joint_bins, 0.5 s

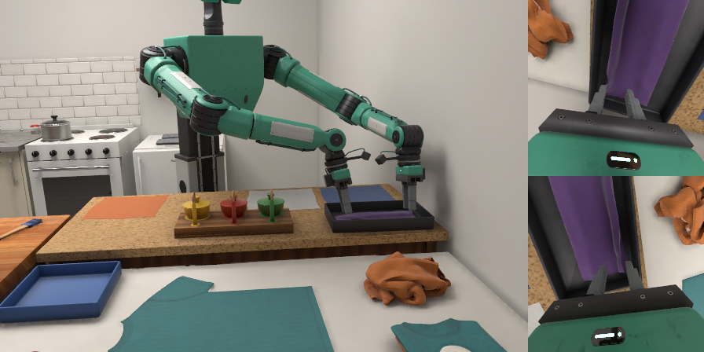R joints 70 5 -95 66 -121 68 13, 686 58 58, 28 3 -96, 80 -56 22, 36. L joints 61 20 -61 49 60 -72 78, 793 219 59, 17 -12 -98, -80 56 -21, 36. Torso joints 790. Base. Camera 1605 -915 503, -78 57 -25, 59 80 -3

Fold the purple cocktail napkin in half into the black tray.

138 129 129 146 125 143 141 83 127 144 134 160 129 117 140 84 128 128 128 128
